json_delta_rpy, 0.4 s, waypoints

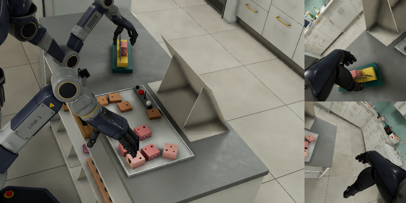R 468 -363 361, 0 0 -100, 100 0 0, 96, tips 15 -12 123, 21 106 124, 4 106 125, -13 107 122, -28 104 102. L 461 533 149, -7 -2 -100, -95 -32 8, 70, tips 15 -4 124, 21 -89 125, 4 -89 125, -12 -90 122, -27 -89 109. Base. Camera 505 -1142 1151, 6 78 -63, 100 0 9

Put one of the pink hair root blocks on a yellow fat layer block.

{"right": {"position": {"x": -0.2, "y": 0.0, "z": 0.0}, "rotation": {"roll": 0.1, "pitch": 0.0, "yaw": 0.0}}, "left": {"position": {"x": 2.2, "y": 15.9, "z": 0.1}, "rotation": {"roll": 4.6, "pitch": 5.9, "yaw": 24.9}, "thumb": {"thumb_x": 0.1, "thumb_y": -0.1, "thumb_z": 0.0}, "index": {"index_x": 0.0, "index_y": -0.2, "index_z": 0.0}, "middle": {"middle_x": 0.0, "middle_y": -0.2, "middle_z": 0.0}, "ring": {"ring_x": 0.0, "ring_y": -0.2, "ring_z": 0.0}, "little": {"little_x": -0.7, "little_y": -3.3, "little_z": -1.3}}, "base": {"forward": -0.2, "left": 0.0, "turn_left": 0.0}}
